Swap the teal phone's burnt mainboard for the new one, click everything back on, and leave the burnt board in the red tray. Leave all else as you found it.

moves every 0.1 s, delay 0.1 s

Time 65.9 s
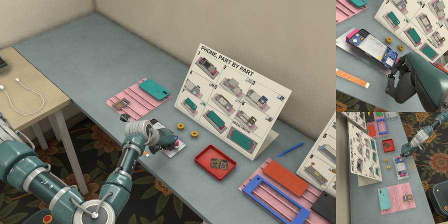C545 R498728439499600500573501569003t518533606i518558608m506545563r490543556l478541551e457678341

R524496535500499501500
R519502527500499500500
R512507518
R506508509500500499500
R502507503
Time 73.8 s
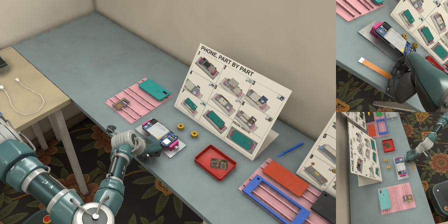C545 R485741439502600501569497572002t518534606i518557608m507544563r490542556l478541551e455679339

R499496500
R500491501
R501481503
R504474505
R514470515501501501500
R524473525501502502500
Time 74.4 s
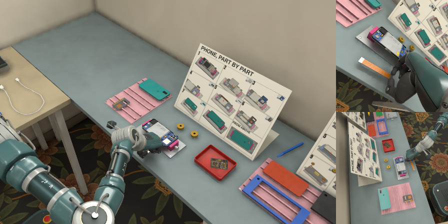C545 R486734439502600501569498572002t518534606i518557608m507545563r490542556l478542551e456678339

R530482532500502502500
R530492532
R523501526500501500500
R515507517500501500500
R506508507
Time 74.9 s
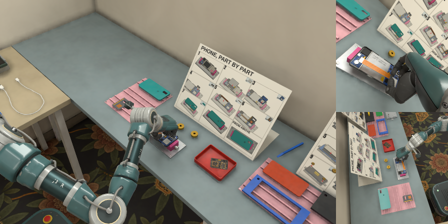C545 R500727453499600501571500571002t518534606i518557608m507545563r490542556l478542551e460695357

R501506502
hold
R499501500
hold
hold
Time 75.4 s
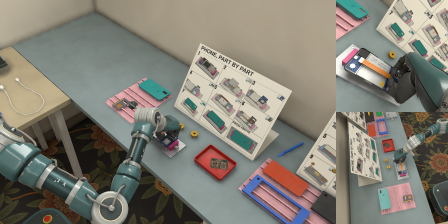C545 R502730455499600501571500570002t518534606i518557608m507545563r490542556l478542551e460698359

R499501500500502499500
R500502500500503499500
R499503500
R499503500
hold
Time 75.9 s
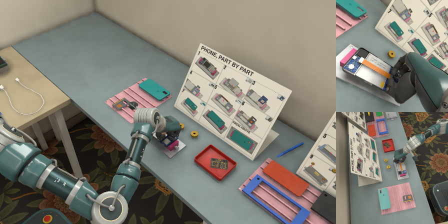C545 R502731455500600501573499568002t518534606i518557608m507545563r490542556l478542551e460698360

hold
hold
Rt500503499i500497499
Rt500499500i500499500
Ri500501500
Rt500498500i500502500
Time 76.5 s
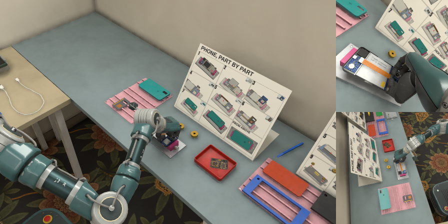C545 R502732455500600501573499568002t518534606i518557608m507545563r490542556l478542551e460698359

Rt500497500i499504500m500500501
Rt500499500i499504500m500499505r500498503l500500503
Rm500499506r500498506l500499503
Rm500500506l501498506
R498497500m500500506
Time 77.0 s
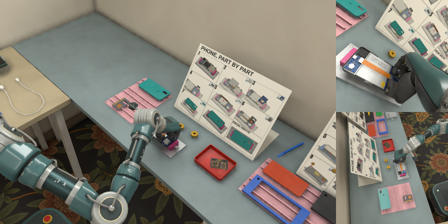C545 R502732455500600501573499568006t518531606i518562608m507544567r490540559l478541553e460698359

R498494500m500500505r500500502l500500503
R494491502m500500502r500500502l500500502
R486491507499499500500m500500502
R479494511r500500502
R476499512499498499500
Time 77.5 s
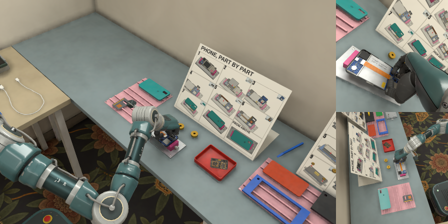C545 R500729456500600501573499568006t518532606i518562608m507543573r490540564l478540559e461698360

R480503509r500500502l501499501
R487506505
R494507502499500500500
R498507500
R499505500
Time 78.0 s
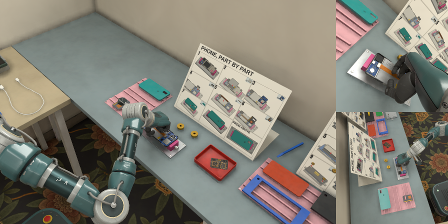C545 R492731460501600500572500570006t518532606i518562608m507543574r490540566l479539560e460701363

hold
R498500499
R498495499
R499489500
R499483500
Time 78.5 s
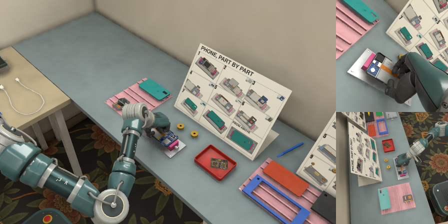C545 R492731460501600499572500570006t518532606i518562608m507543574r490540566l479539560e460701363

R499483500
R499488500
R499494500
hold
hold
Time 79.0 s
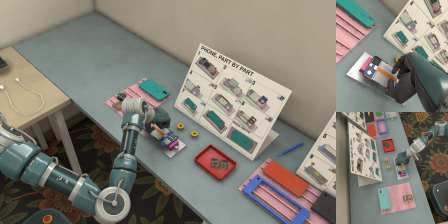C545 R492725460501600499572500570006t518532606i518562608m507543574r490540566l479539560e461700364

hold
Rt500499502i500501502
Rt500494509i499510511m499500509
Rt500478517i499524517m498514535
Rt499466515i502536512m499542547
Rt498466506i504528503m499554536
Ri504513499m501541513
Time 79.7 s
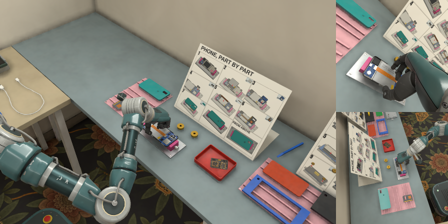C545 R492725460501600499572500570049t518509624i517590626m505558612r490540566l479539560e461700364

Rt498491498i505506499m502523501
Rt499496499m501512499
Rm501507500
hold
R497498501t500510501i500496501m500494500
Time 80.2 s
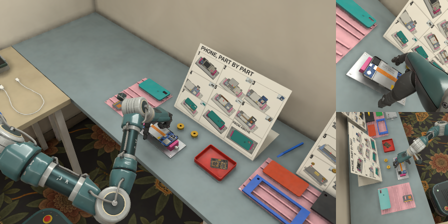C545 R492725460501600499572500570096t515487623i524606624m506606625r490540566l479539560e461700364

R495494505t500512501i500491501m500488500
R490492510t500504501i500496501m500496500
R484492518t500507501i500494500m500495500r500501498l500501498
R477493525t500502500i500497500r500501500l500501500
R471494533i500497499m500497500
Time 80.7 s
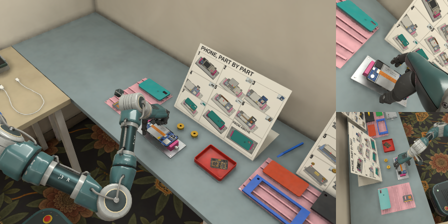C545 R489723464501600499572500570086t515497625i524598626m506598625r490540566l479539559e462701369

R467495538501500499500t500502500i501500500m500497500
R465497540t500499500i500499500m500500501l500499500
R464500541i500499500e496509543
R464502541i499500500m500501500
R464503541i500501500
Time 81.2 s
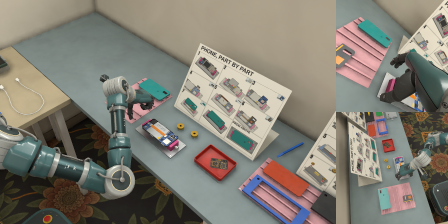C545 R473721484501600500572499569080t515499625i524594626m506595626r490541566l478539560e461707390

R464506541
R466509539501499499500
R470512534
R476514526
R484516517
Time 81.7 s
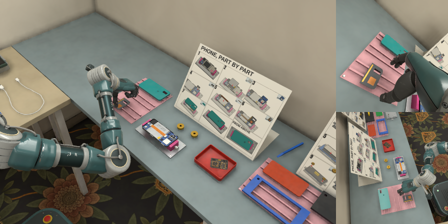C545 R457725504502600501571498570081t515499625i524595625m506595625r490541566l478539560e455711412

R491515508
R496511503
R497506501
R498502500
hold
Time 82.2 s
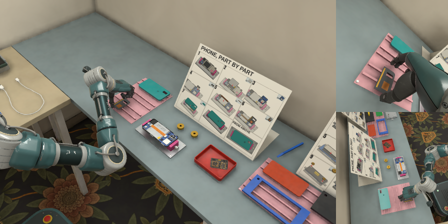C545 R452732509502600501571498570081t515499625i524595626m506595625r490541566l478539560e451714415

hold
hold
R499504499500501500500t500501500i500499500m500499500
R499509499t500503500i500498500m500498500r500500499
R499511499500501500500t500501500i500499500m500499500r500499500
R499509500
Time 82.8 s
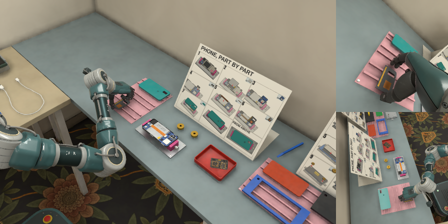C545 R452734509502600501572498569078t515501625i524594625m506594625r490541566l478539560e451715414

hold
Rt500499500
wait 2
Rt500505500i500495500m500495500
Rt500510500i500490500
Rt500504500i500496500m500495500
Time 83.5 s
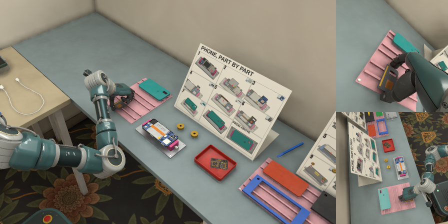C545 R452736509502600501572498569073t515502625i524591626m506591625r490540566l478539560e450716414

Rt500504500i500496500m500495500
Rt500502500i500499500m500499500
Rt500507500i500496500m500498500r500501498l501501498
Rm500499500r500500497
Rm500498500r500500497l501500497
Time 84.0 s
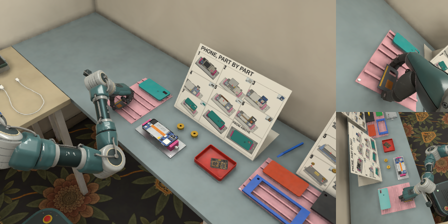C545 R452736509502600501572498569067t515506624i524587625m506588625r490540565l479539558e450716414

Ri499496500m500497500r500500497l500500498
Rr500500497l500500498
Rr500500497l500500498
R499498500
R499495500t501507500i500496500r500501498l500501498e504495502
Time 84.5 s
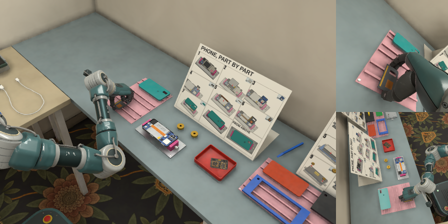C545 R452736509502600501572498569066t515506624i523587625m506588625r490540560l479539555e450716414

R500488499
R502480496
R508476490r500501499
R517478480
R527482470
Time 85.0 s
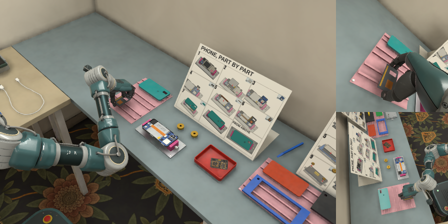C545 R455728506502600501572498569066t515506624i524587625m506588625r490541559l478540553e453713414

R533485464
R536489461
R536492460
R536493460499500500500
R536494460e510485455
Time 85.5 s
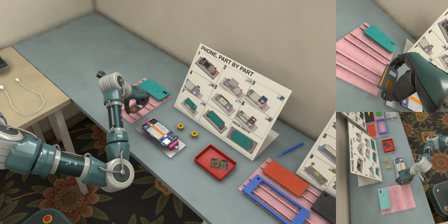C545 R473722487502600501572498569066t515506624i524587625m506588625r490542558l478540553e460709395

R537496460
R537498459
R537499459
R537500460500500500500
R535502462
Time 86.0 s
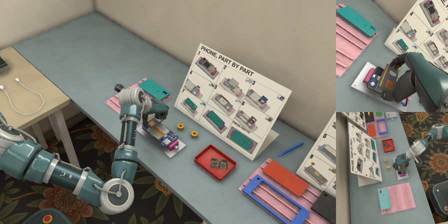C545 R492720466502600500572499569066t515506624i524587625m506588625r490542558l478540553e463701372

R531503466
R522507475
R512513486
R504514494
R501509498
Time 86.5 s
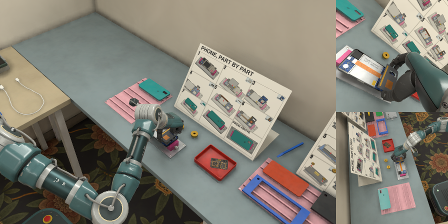C545 R504725453501600500572499569066t515506624i524587625m506588625r490542558l478540553e461695358

R499504500
hold
R498500500
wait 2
Rt499507500
hold
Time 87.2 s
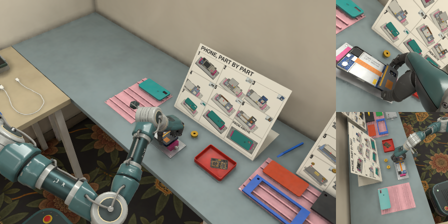C545 R505727452501600500572499569066t515506624i524587625m506588625r490542558l478540553e461695358

R499498500
hold
hold
R498499500
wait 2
R498501500499501498500t501506500
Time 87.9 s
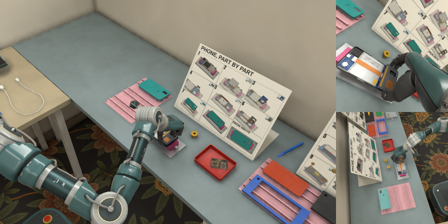C545 R505727452501600500572499569066t514506624i524587625m506588625r490542558l478540553e461695358

R498503501499501497500
R497504501499501498500
R498504500
hold
hold
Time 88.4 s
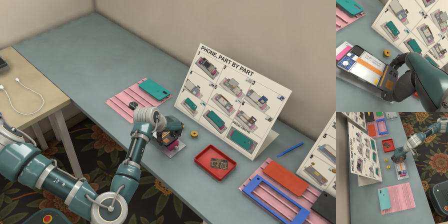C545 R504728452504600499573498568066t515506624i524587625m506588625r490542558l478540553e461696358

hold
Rt501503500i500498500m500499500
Rt499500500i500499500m500499500
Rt500499500i500501500m500501500
Rt500499500i500502500m500502500
Rt500498500i500503500m500503500
Rt500497500i500503500m500503500
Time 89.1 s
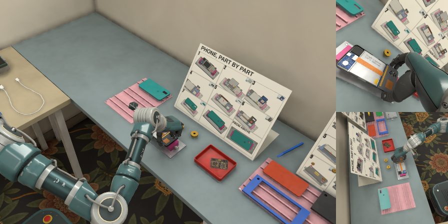C545 R504728452504600499573498568070t515504624i524589625m506589625r490542558l478540553e461696358

Rt500495500i500505500m500505500r500500502l500500502
Rr500499505l501498503
Rm500502500l501498503
Rr500499505l501499503
R499498500r500500502
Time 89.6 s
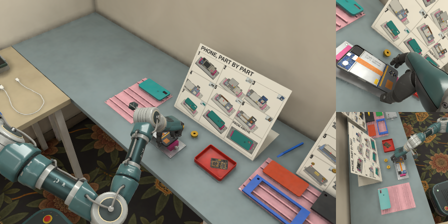C545 R504728452504600499573498568080t514499624i524594625m506594626r490540563l479538556e461696358

R499495500r500500502
R498491499l500500501
R496486497l500500501
R490486492500500501500l500500501
R482491484500499502500
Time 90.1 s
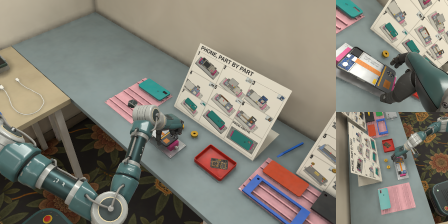C545 R504724452504600499573498568080t514499624i524594625m506594626r490540566l479539559e461695358

R479497480500499502500
R481502482500499502500
R487504489500499502500
R493506495
R497506499
